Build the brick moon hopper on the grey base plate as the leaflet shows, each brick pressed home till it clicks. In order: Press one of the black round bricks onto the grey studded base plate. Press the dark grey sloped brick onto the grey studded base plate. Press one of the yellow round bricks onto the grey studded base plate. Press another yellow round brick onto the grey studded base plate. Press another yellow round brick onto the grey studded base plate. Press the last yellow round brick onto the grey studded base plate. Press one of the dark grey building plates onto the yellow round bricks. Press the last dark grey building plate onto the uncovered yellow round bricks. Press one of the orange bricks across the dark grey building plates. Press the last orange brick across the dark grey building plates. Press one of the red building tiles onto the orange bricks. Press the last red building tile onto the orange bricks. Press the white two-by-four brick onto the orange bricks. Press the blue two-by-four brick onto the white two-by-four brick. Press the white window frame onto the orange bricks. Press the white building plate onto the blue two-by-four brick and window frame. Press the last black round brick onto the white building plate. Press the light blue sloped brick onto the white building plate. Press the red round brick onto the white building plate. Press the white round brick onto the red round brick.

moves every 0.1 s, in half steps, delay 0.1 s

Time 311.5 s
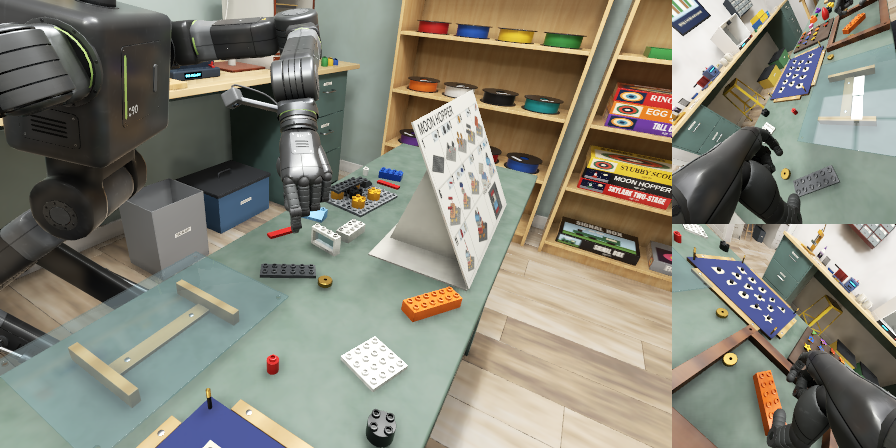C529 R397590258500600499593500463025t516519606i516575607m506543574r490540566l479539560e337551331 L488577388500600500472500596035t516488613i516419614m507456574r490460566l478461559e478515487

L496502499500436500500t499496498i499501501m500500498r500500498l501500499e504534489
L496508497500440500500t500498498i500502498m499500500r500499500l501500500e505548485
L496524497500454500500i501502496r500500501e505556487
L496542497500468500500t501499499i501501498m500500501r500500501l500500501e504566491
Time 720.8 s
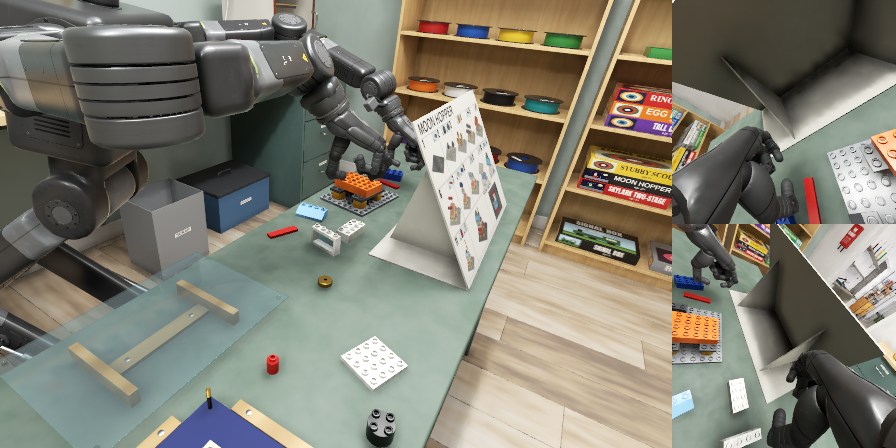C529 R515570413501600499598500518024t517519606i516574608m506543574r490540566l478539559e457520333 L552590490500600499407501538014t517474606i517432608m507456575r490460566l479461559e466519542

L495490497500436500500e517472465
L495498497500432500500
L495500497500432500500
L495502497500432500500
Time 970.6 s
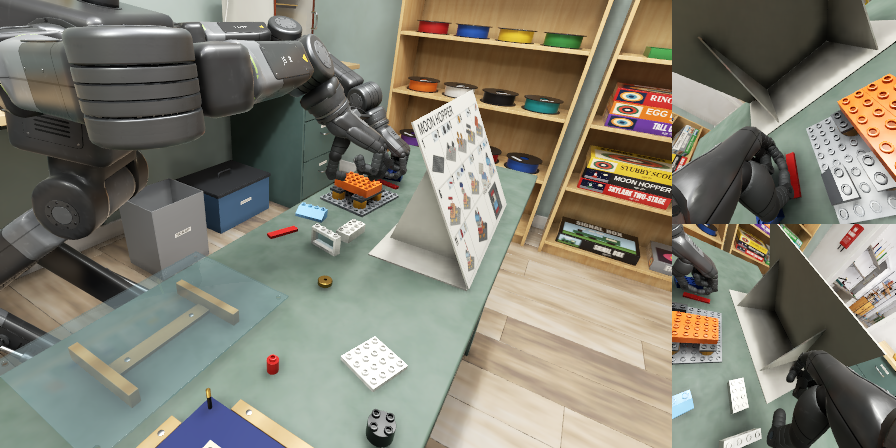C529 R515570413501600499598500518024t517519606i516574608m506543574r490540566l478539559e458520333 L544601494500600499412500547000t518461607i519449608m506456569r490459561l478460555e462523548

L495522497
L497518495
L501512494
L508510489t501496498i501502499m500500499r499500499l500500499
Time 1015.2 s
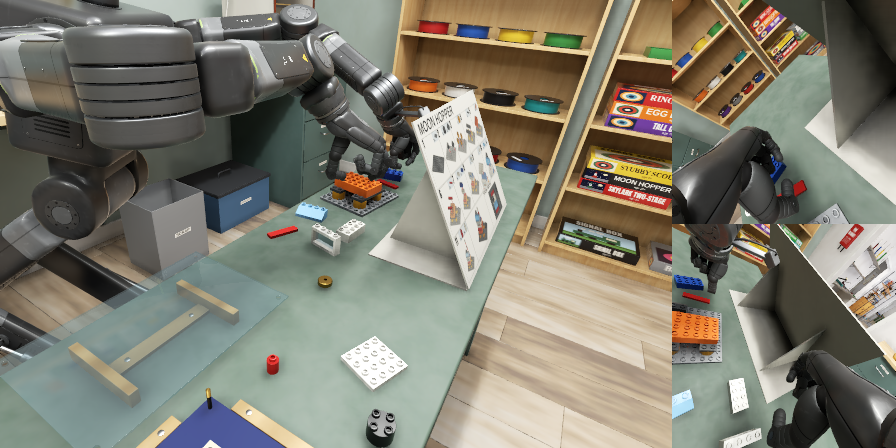C529 R515570413501600499598500518024t517519606i516574608m506543574r490540566l478539559e458520333 L551591490500600500432500427014t517474607i517432608m506456574r490460566l479461559e475516520

hold
L496500497
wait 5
L496492499t500495500i500505500
L496482499e501494496
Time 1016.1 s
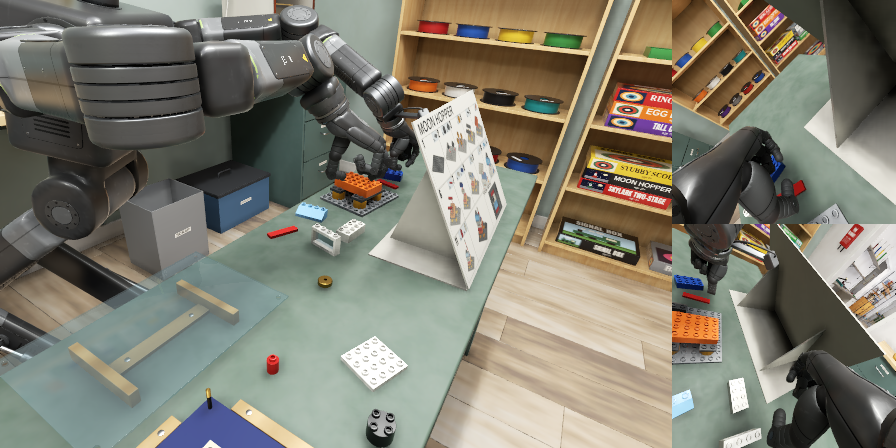C529 R515570413501600499598500518024t517519606i516574608m506543574r490540566l478539559e458520333 L551591490500600500432500427014t517474607i517432608m506456574r490460566l479461559e475516520

L494464499500508500500i500505500
L492452498500520500500i500505500
L489454502500536500500t500499500i500505500
L487468504500550500500t500498500i500505500
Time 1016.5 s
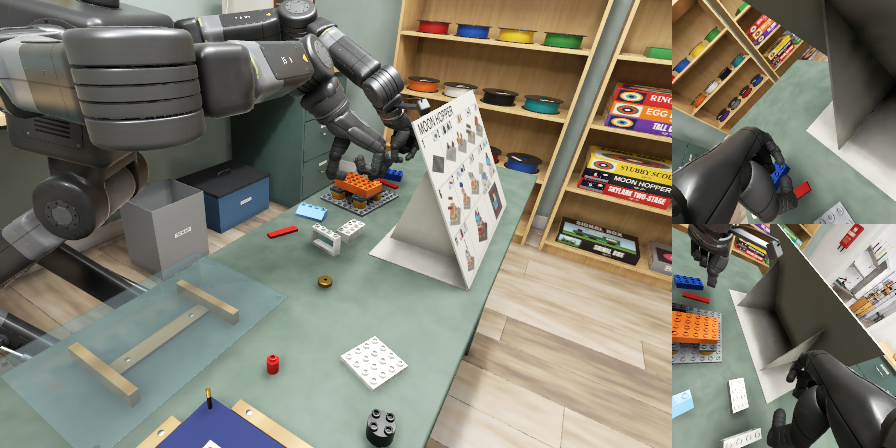C529 R515570413501600499598500518024t517519606i516574608m506543574r490540566l478539559e458520333 L550585490500600500427500431007t517469607i518438608m506456574r490460566l479461559e474512523

L487484506500562500500t501497500i501505500e474496558
L485496505500566500500t501496500i501505500
L485500505500568498500t500496500i501505500
L483502505500566500500i501505499
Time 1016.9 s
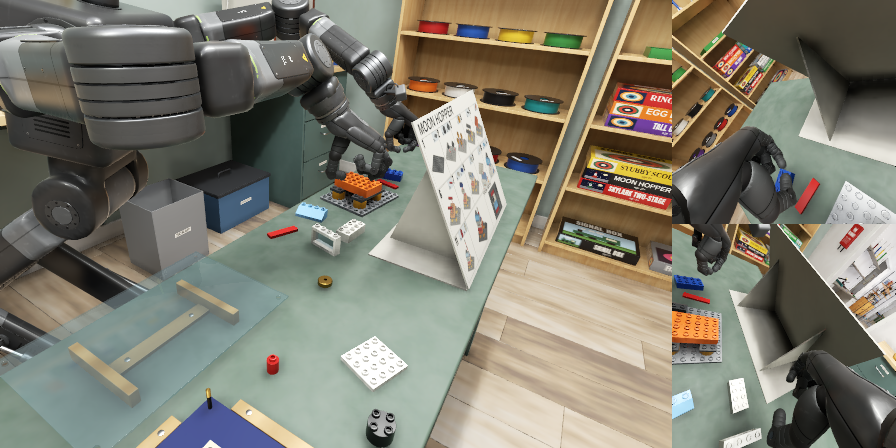C529 R515570413501600499598499518024t517519606i516574608m506543574r490540566l478539559e458520333 L548581491500600500406500465001t518466607i519444608m506456574r490460566l479461559e468508534

L483500505500566500500t500497499
L483500505500568500500t500497500i500502500e475518542
L483502505500566500500t500496499
L485502503500560500500t500496500
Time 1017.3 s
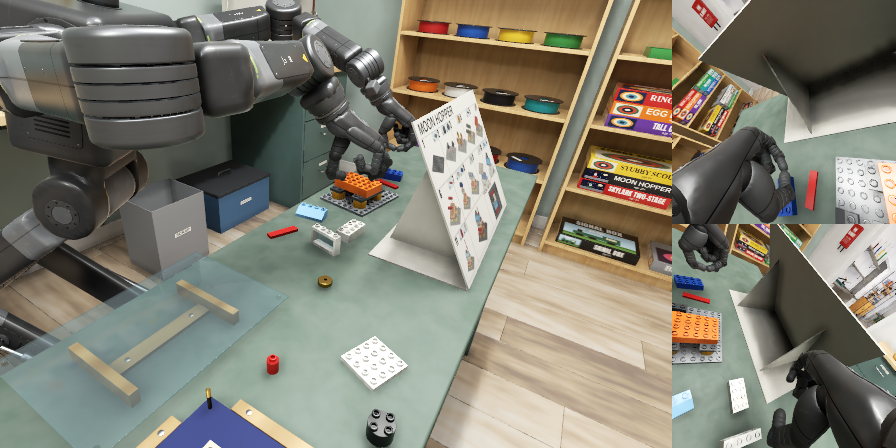C529 R515570413501600499598500518024t517519606i516574608m506543574r490540566l478539559e458520333 L545581493500600500401500511000t518462607i520449608m506456574r490460566l479461559e462511545

L487514502500548500500t500499499i500501499
L491528502500534500500t500498498i500503498m500500498r500500499l500500499
L492548500500518500500m500500497r500500497l500500498
L494558499m500500497l500500497
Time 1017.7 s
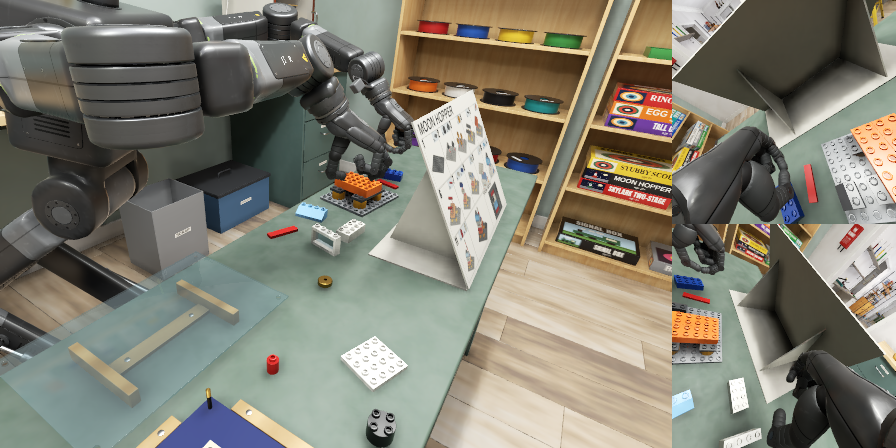C529 R515570413501600499598499518024t517519606i516574608m506543574r490540566l478539559e457520333 L543583494500600500410500544000t517461606i519449608m506456574r490460566l479461559e459516549

L495550497m500500497r500500497
L495532495m500500497l500499498
L495514497r499499498
hold
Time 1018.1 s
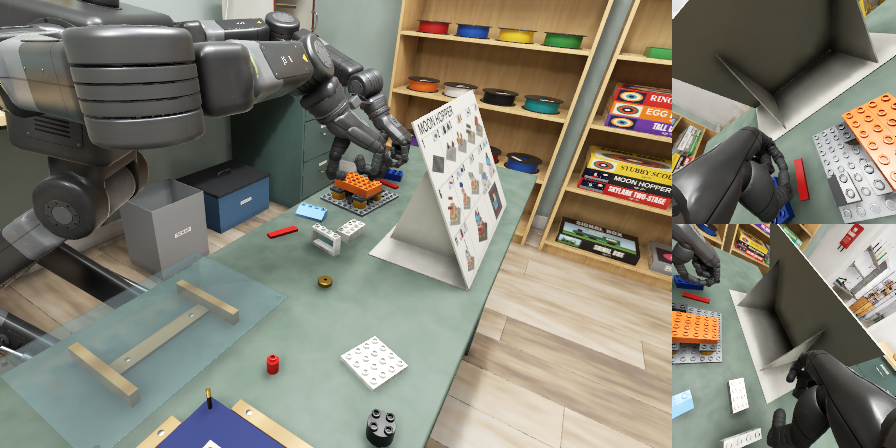C529 R515570413501600499598500518024t517519606i516574608m506543574r490540566l478539559e457520333 L543593494500600500411500546000t517461606i519449608m507456570r490460562l478460556e460520549

Lm500500499r500499499
hold
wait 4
L496514497e508508491
L498530498500502500500i500501499
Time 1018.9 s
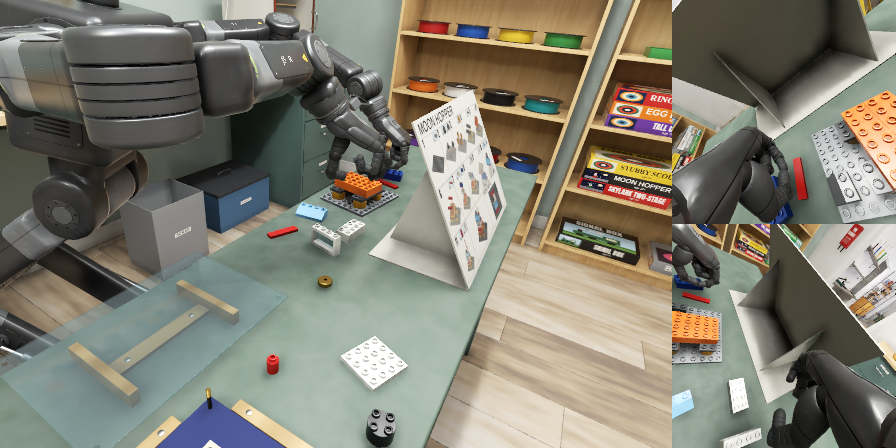C529 R515570413501600499598500518024t517519606i516574608m506543574r490540566l478539559e457520333 L543593494500600500411500546000t517461606i519449608m507456568r490459561l478460555e460521549

L496540497
L496542497
L495536497
L495530497
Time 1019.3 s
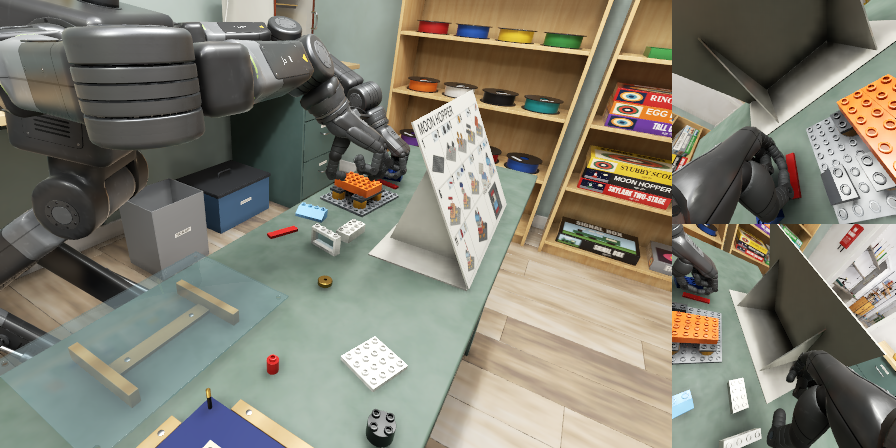C529 R515570413501600499598500518024t517519606i516574608m506543574r490540566l478539559e457520333 L544601494500600500412500547000t517461606i519449607m507456568r490459561l478460555e462523548

L495522497
L495518497
L499512496
L503510495i500502500
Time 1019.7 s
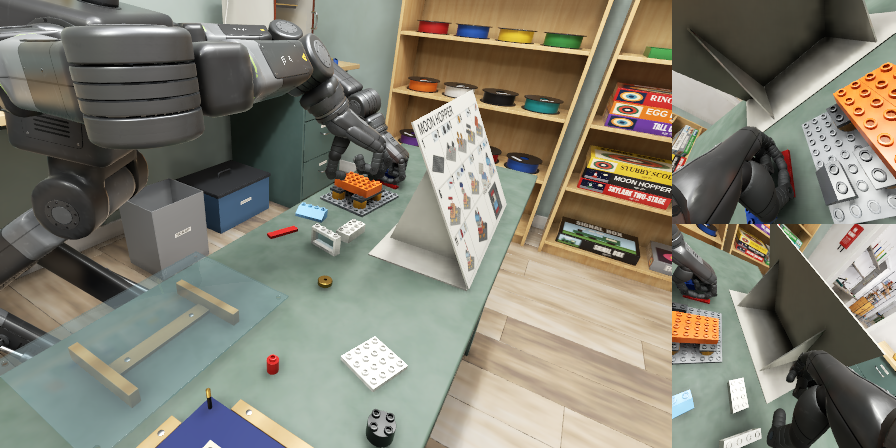C529 R515570413501600499598499518024t517519606i516574608m506543574r490540566l478539559e457520333 L544604494500600500412501547000t517461606i519449606m507456568r490459561l478460555e462526547

L516510491t501496499i501502500m500500498r500500498l501500498
L529510489
L535510489i500503500m500500497r500499498l500499498
L533510488r499499498
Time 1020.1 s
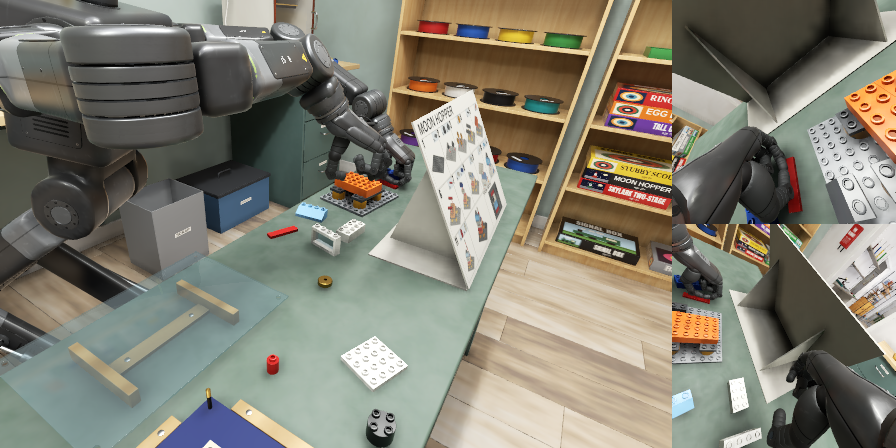C529 R515570413501600499598499518024t517519606i516574608m506543574r490540566l478539559e458520333 L549604493500600499412501547000t518461605i520450606m507456566r490459559l479459554e464527545

L522510490l500500499
L512504492i501503498m500499499
L503500496
L498498498
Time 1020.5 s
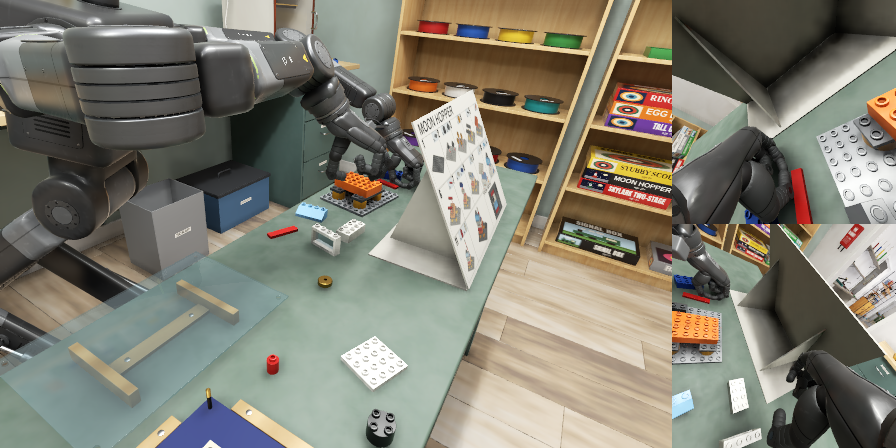C529 R515570413501600499598500518024t517519606i516574608m506543574r490540566l478539559e458520333 L554606491500600500412500547000t518461606i520450607m507456564r490458558l478459553e468530540

L496488497
L495476497e503494496
L495462497t500500499i499498499m500501502r500500502l500500501
L495456497t500507501i498489501m500501507r500501504
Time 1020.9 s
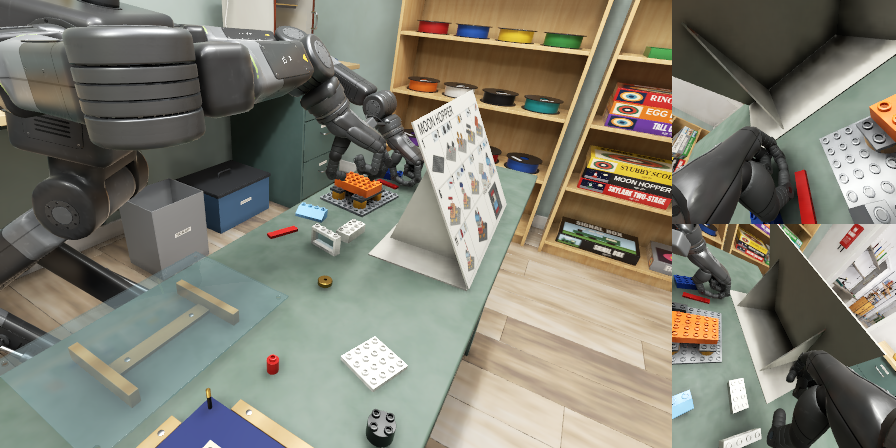C529 R515570413501600499598500518024t517519606i516574608m506543574r490540566l478539559e458520333 L554603492500600500412500547000t518461606i520450607m507455564r490458558l478459552e468529540

L495468497t500512501i498484500m500501508r501503505l501502505
Lt500511501i498486501m499500507r500501506l500501503
Lt500507500m500501503
Lm500500502r500500502l500500502
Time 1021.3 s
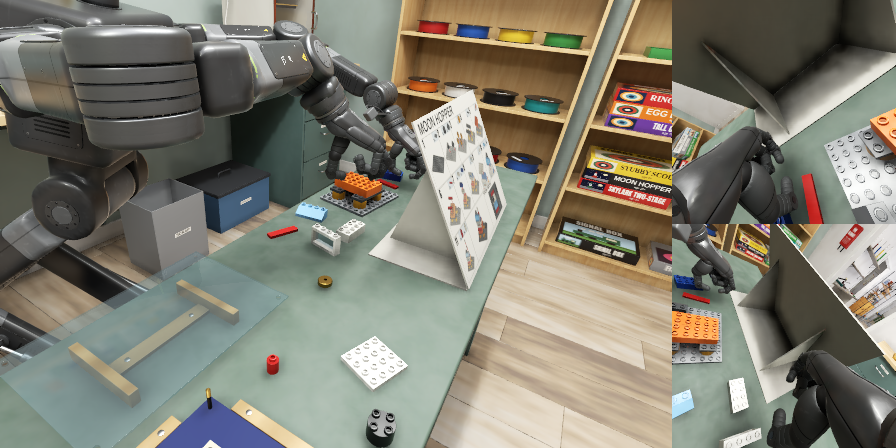C529 R515570413501600499598499518024t517519606i516574608m506543574r490540566l478539559e457520333 L554598491500600500412500547011t517472607i518434608m506456573r490460564l478461556e467525541

Lr500500502
L496496497r500500501
L496490497l501500502
L496474497500494500500
L495456497500486500500
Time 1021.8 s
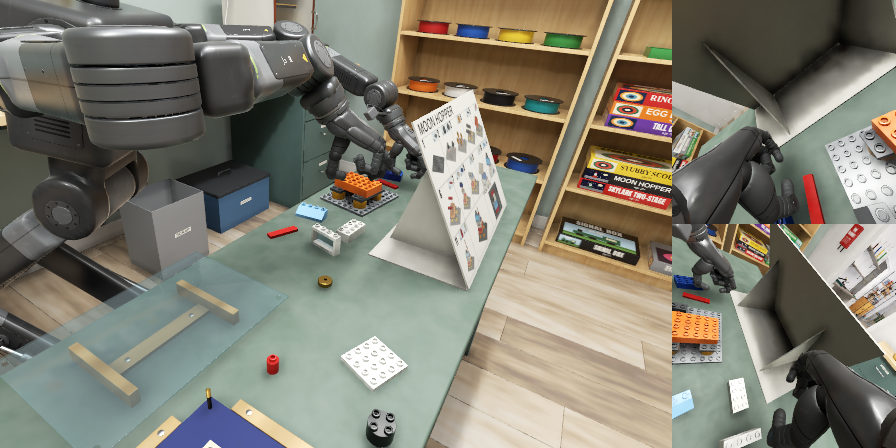C529 R515570413501600499598500518024t517519606i516574608m506543574r490540566l478539559e458520333 L554597491500600500412500547014t518473607i517433608m506457574r490460566l478461559e467525541

L495450497500472498500
L493460496502456500500e505458483
L495476497502442500500
L495490495500436500500
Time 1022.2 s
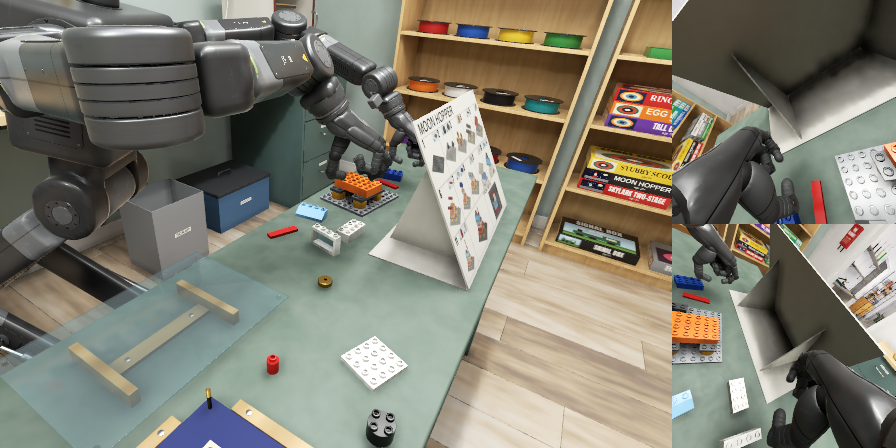C529 R515570413501600499598500518024t517519606i516574608m506543574r490540566l478539559e458520333 L554589492500600500405500530014t518473607i517433608m506457574r490460566l479461560e466517541

L495498495500434500500
L495502497500432500500
L494500499500432500500e524494450
L495500497500432500500
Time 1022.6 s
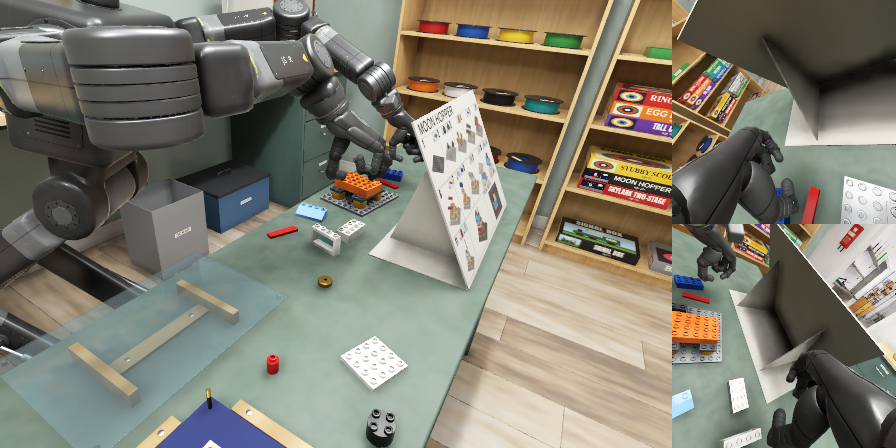C529 R515570413501600499598500518024t517519606i516574608m506543574r490540566l478539559e458520333 L553587491500600500401500486014t518473607i517433608m506457574r490460566l479461560e469512534

L495500497500432500500
L495502497500434500500
L496502497500444500500
L496502497502460500500
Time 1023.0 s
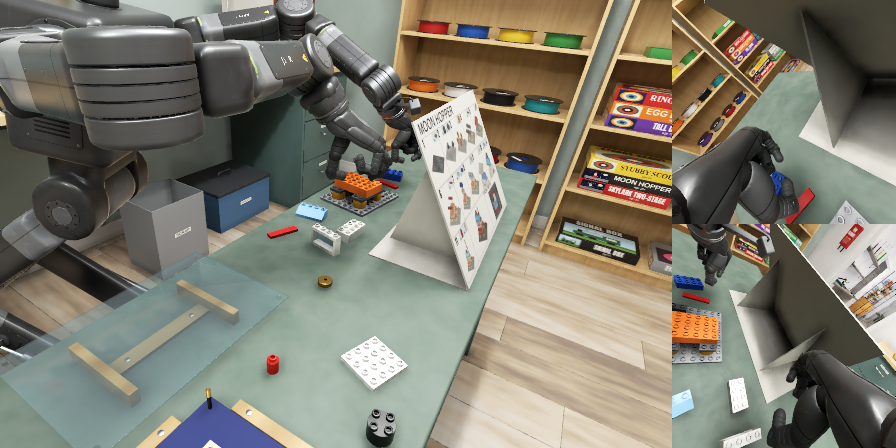C529 R515570413501600499598499518024t517519606i516574608m506543574r490540566l478539559e458520333 L553587491500600500418500442014t518473607i517433608m506457574r490460566l479461560e473511524

L494510499502476500500
L494518499500488500500
L496520499e509518485
L498516498
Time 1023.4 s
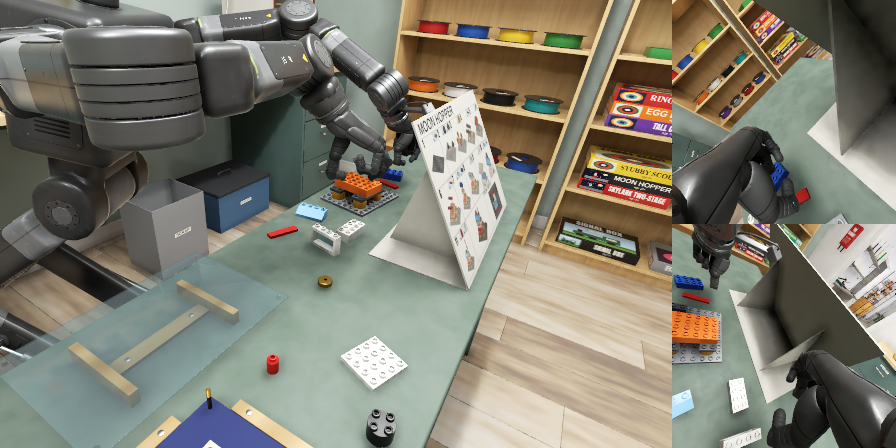C529 R515570413501600499598499518024t517519606i516574608m506543574r490540566l478539559e458520333 L553589491500600500432500427014t518473607i517433608m506457574r490460566l479461560e475513519

L498510498
hold
hold
hold
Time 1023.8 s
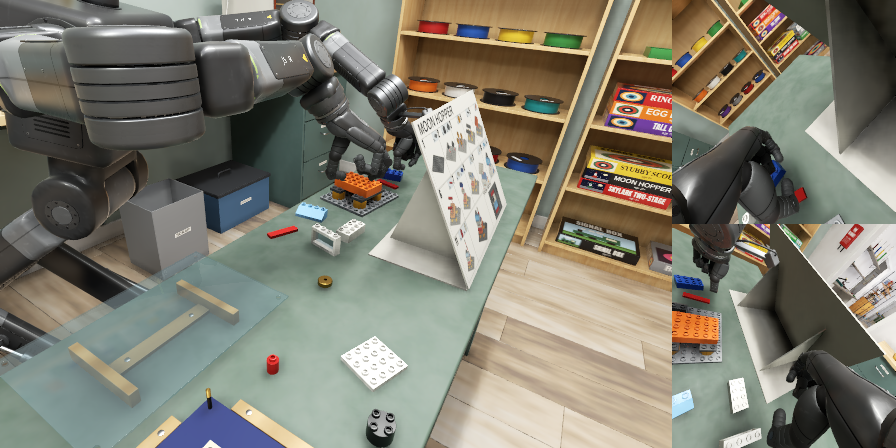C529 R515570413501600499598500518024t517519606i516574608m506543574r490540566l478539559e458520333 L553591491500600500432500427014t518473607i517433608m506457574r490460566l479461560e476514518

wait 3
L496492499t500495500i501505500
L494482499500502500500
L494464499500510500500i501505500
L492450498500520500500i500505500
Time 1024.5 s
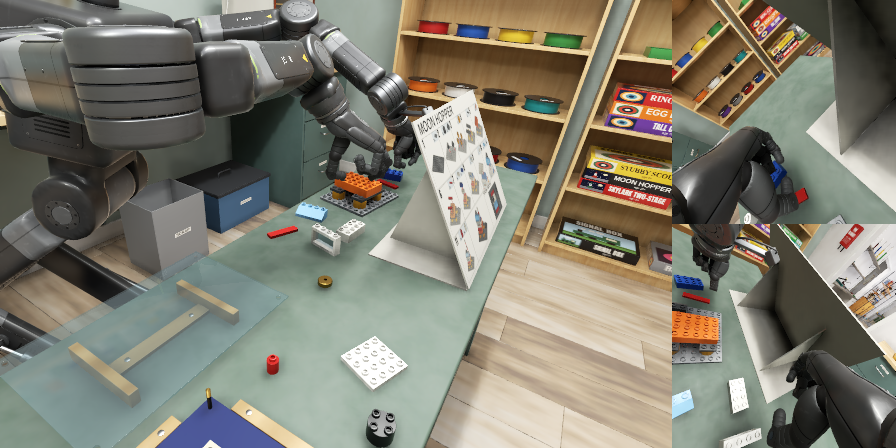C529 R515570413501600499598500518024t517519606i516574608m506543574r490540566l478539559e458520333 L553590492500600500432500427009t518470607i518436608m506457574r490460566l479461560e475513518

L488454500500536500500t500499500i500505500
L484468501500552500500t500498500i500505500
L481486502500562500500t500497500i501505500e474494560
L481494502500566500500t500496500i501505500
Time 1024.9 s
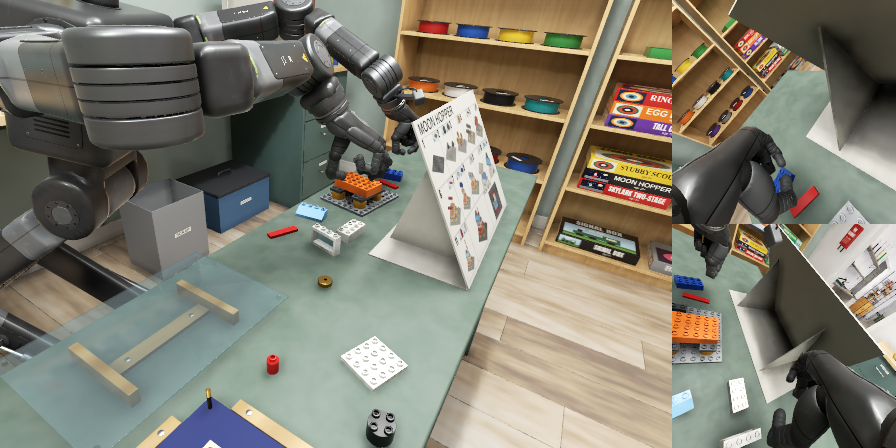C529 R515570413501600499598499518024t517519606i516574608m506543574r490540566l478539559e458520333 L551581492500600500417500445003t518468607i518442608m506457574r490460566l479461560e471508527

L479500502500568500500i501505500
L479500502500568500500t500497499i500504499
L477502504500568500500t500497499e473522554
L479500504500568500500t500497500e477522544
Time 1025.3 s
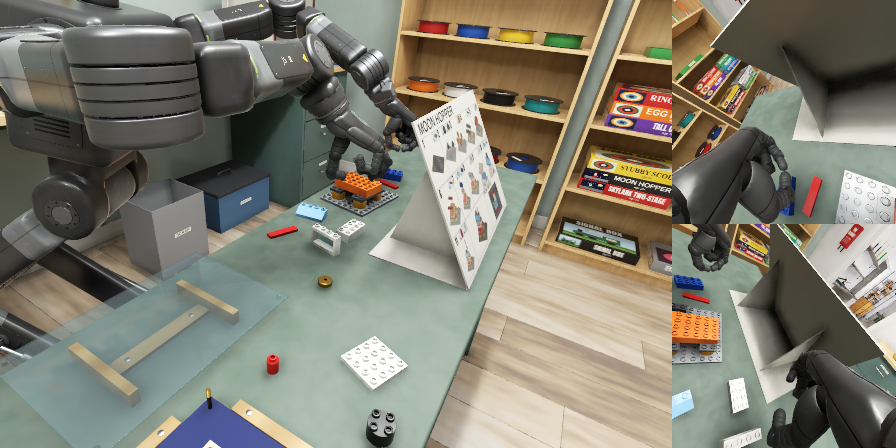C529 R515570413501600499598500518024t517519606i516574608m506543574r490540566l478539559e458520333 L548581493500600500401500488000t518464607i519448608m506457574r490460566l479461560e465508539

L479502502500564500500t500496500i500501500e478524538
L482502500498560500500t500496500
L484514501500548500500t500500499
L487530502500534498500t500498498i501503498m500500499r500500499l500500499
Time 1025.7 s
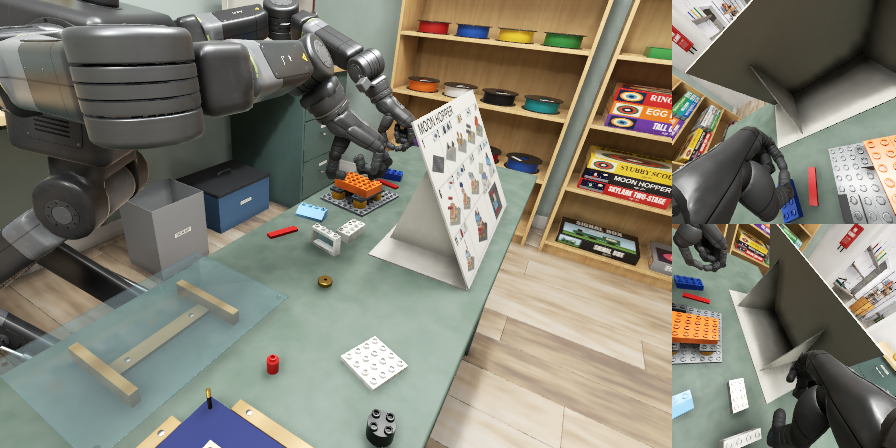C529 R515570413501600499598499518024t517519606i516574608m506543574r490540566l478539559e457520333 L544581493500600500405500532000t518460607i519448608m507457574r490460566l479461560e460511547

L490548498500518500500m500500497r500500497l500500497
L495558497500506500500t501497499i501504498m500500497
L495548497t500498499i500502499m500500497r500500497l500500497
L495532497i500502499m500500497r500499497l500499498
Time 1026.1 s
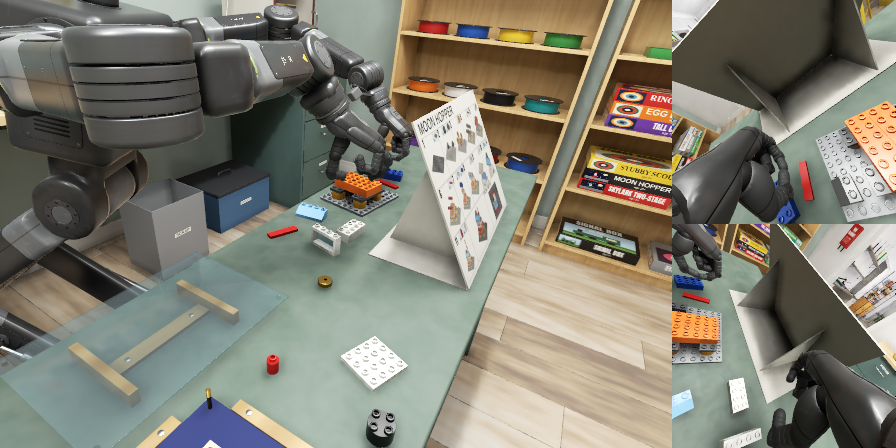C529 R515570413501600499598500518024t517519606i516574608m506543574r490540566l478539559e457520333 L543589494500600500412500547000t518460606i520449607m507456572r490460564l479461557e460517549

L495514497
hold
hold
hold
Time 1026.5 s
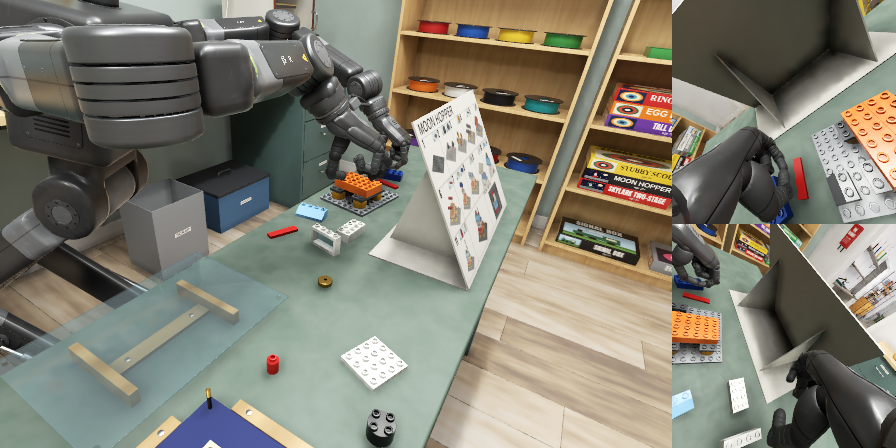C529 R515570413501600499598500518024t517519606i516574608m506543574r490540566l478539559e457520333 L543593494500600500412500547000t517460606i519449607m507456569r490459561l478460555e460519549

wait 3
L496514497e510514492
L498530498e513518488
L496540497i500501499
L496540497t500499499
L494536499
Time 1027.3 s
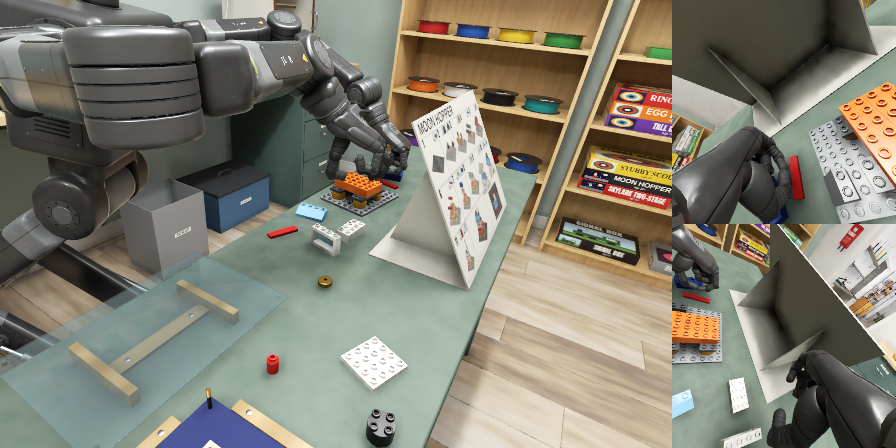C529 R515570413501600499598500518024t517519606i516574608m506543574r490540566l478539559e458520333 L544598494500600500412500547000t517460606i519449607m507456569r490459561l478460555e462520548

L495530497
L495522497
L495520497
L501512494
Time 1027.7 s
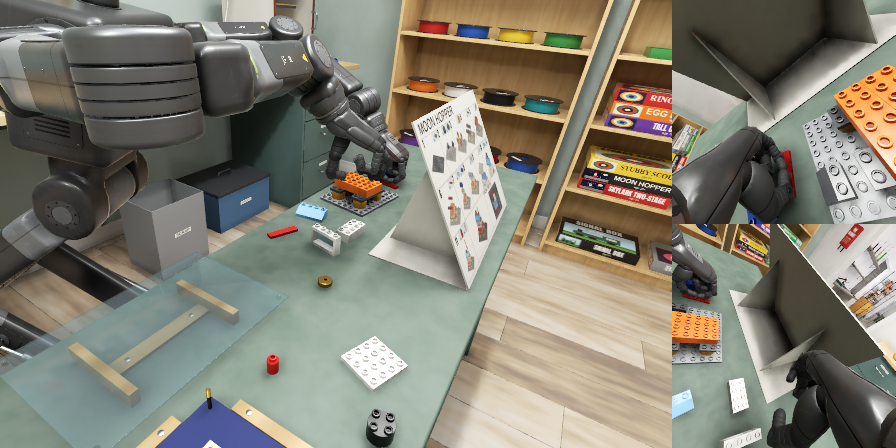C529 R515570413501600499598499518024t517519606i516574608m506543574r490540566l478539559e457520333 L543604494500600500412500547000t517461606i519449607m507456569r490459561l478460555e463523547

L508510489t501497499i501502500
L523510484t501496499m500499498r500499498l501500499
L533510478i500503500m500500497l500500498
L528510481m500500497r500499497
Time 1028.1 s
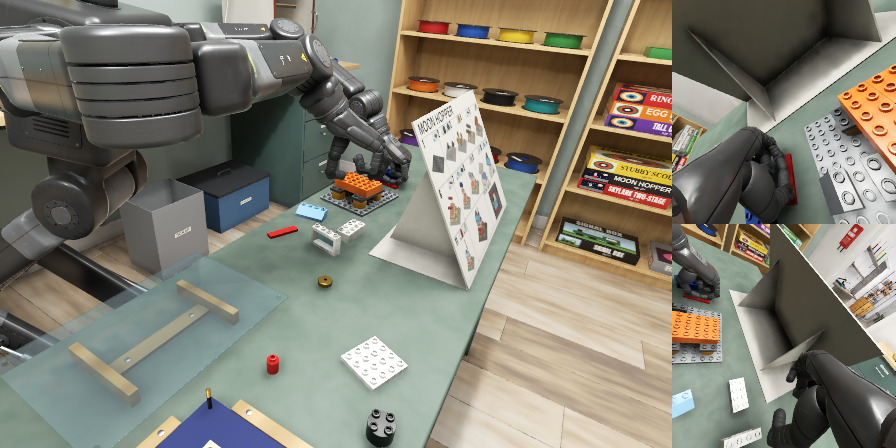C529 R515570413501600499598499518024t517519606i516574608m506543574r490540566l478539559e458520333 L546604493501600499412501547000t518461605i520450606m507456568r490459561l478460555e464525544

L517510485m500500498l500499498
hold
L497506495
L495496497
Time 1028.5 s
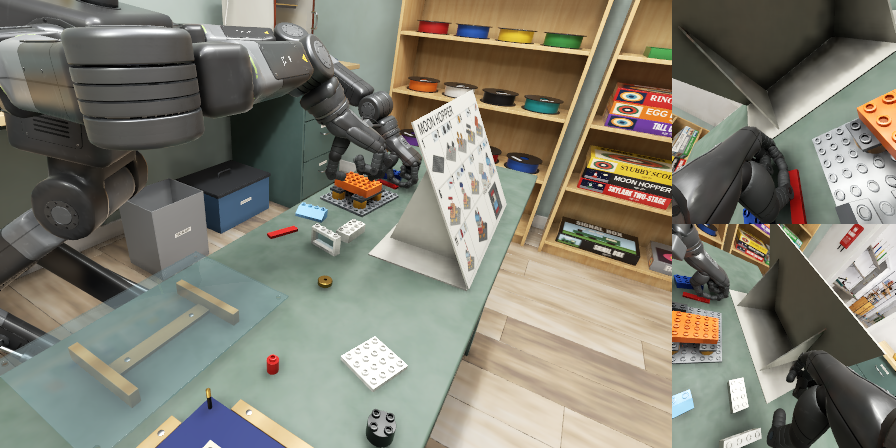C529 R515570413501600499598500518024t517519606i516574608m506543574r490540566l478539559e458520333 L552604490500600499412501547000t517461605i520450607m507456565r490458558l478459552e467527540

L495484497e503498495
L495468497t501500500i500497500m500500502r500501501l501501501
L495456497t500507501i499489501m500502504r500500502l500501502
L495470497t500510501i498484501m500501507r500502507l500501504
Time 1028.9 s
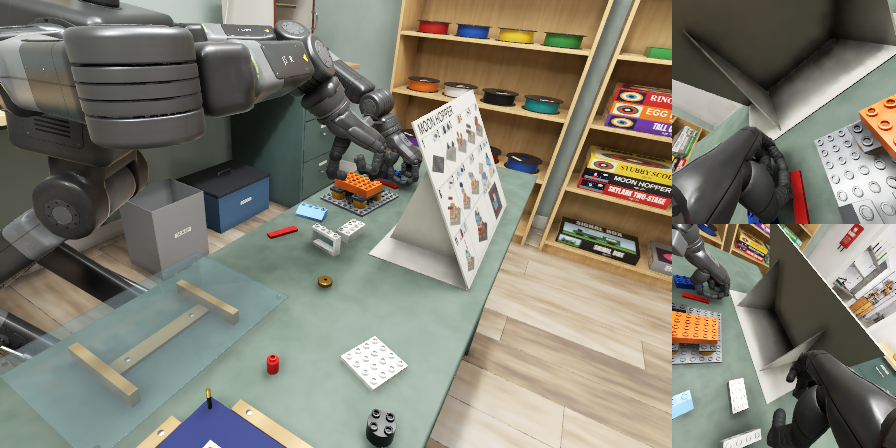C529 R515570413501600499598499518024t517519606i516574608m506543574r490540566l478539559e457520333 L552602490500600500412500547000t518461606i519449607m507456565r490458558l478459552e467524540

L495488497t499511501i498486501m500499505l500501503
Lm499499505
Li500497499r500500502l500500502
Lm500500502l500500502
